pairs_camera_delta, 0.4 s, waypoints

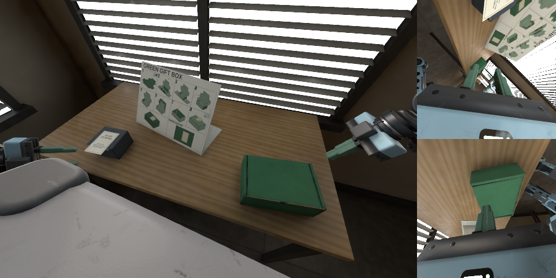R 362 46 436, -42 56 72, -12 75 -65, 0. L -417 55 458, 85 0 53, 14 -96 -23, 36. Base. Head 22 48. Camera 541, 0 -67 -74

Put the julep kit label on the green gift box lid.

R: position x=+0 y=+0 z=+0 | L: position x=-42 y=+7 z=+106 | base forward=+0 left=+0 turn_left=+0.0
